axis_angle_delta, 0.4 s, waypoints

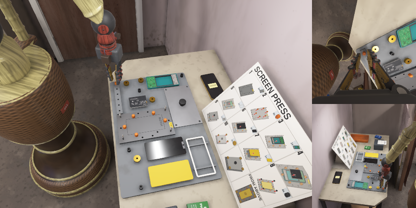R 399 148 60, 0 0 -100, 100 -1 0, 24. Base. Camera 716 -440 779, -12 56 -82, 97 24 2

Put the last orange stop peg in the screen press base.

position: 0.0 0.0 -2.1; rotation: -0.56 0.80 0.22 0.1
base: 0.0 0.0 0.0
